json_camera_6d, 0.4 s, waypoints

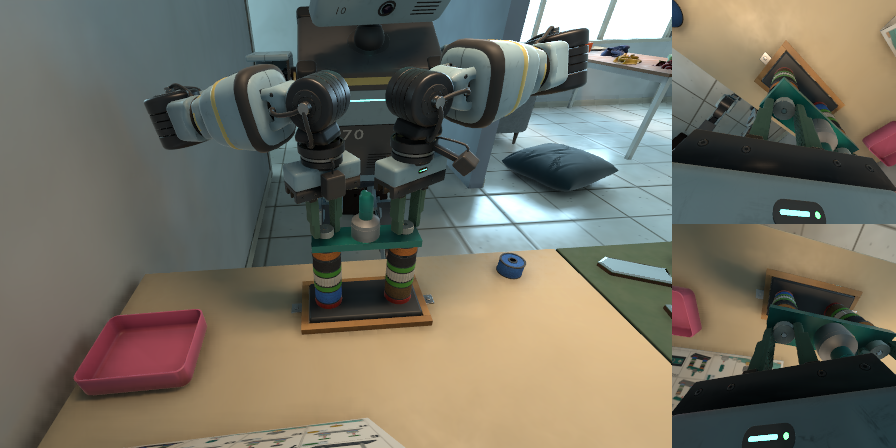R -19 5 554, 2 83 56, 87 -29 39, 27. L 121 -3 559, 4 83 55, -84 33 -44, 29. Base. Camera 511, -2 -83 -56
{"right": {"position": [-0.019, 0.005, 0.554], "rotation": [-0.485, -0.479, 0.731, 0.874, -0.287, 0.392], "gripper": 0.027}, "left": {"position": [0.121, -0.003, 0.559], "rotation": [0.548, 0.444, -0.709, -0.836, 0.327, -0.441], "gripper": 0.029}, "base": [0.000, 0.000, 0.000]}

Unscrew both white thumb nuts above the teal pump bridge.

{"right": {"position": [-0.018, 0.005, 0.553], "rotation": [0.371, -0.522, 0.768, 0.929, 0.196, -0.315], "gripper": 0.039}, "left": {"position": [0.123, -0.002, 0.559], "rotation": [-0.305, 0.525, -0.794, -0.952, -0.139, 0.274], "gripper": 0.039}, "base": [0.000, 0.000, 0.000]}
